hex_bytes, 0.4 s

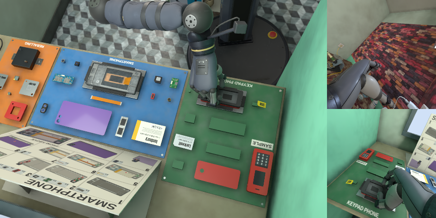R 63 769 333, 37 92 -11, -28 0 -96, 13, tips 17 27 107, 17 65 108, 6 43 74, -10 41 66, -21 39 60. L 522 519 314, -40 -5 -91, -86 36 36, 96, tips 15 12 123, 21 -106 124, 4 -106 125, -13 -107 122, -28 -104 102. Camera 804, -12 93 36, 99 13 0

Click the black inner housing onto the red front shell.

7F180685380A6F2801FD180982E7EF8147A37DF8007FF7F3800800800800800800800800800800800800000800800800800800800800800800800800800800800800
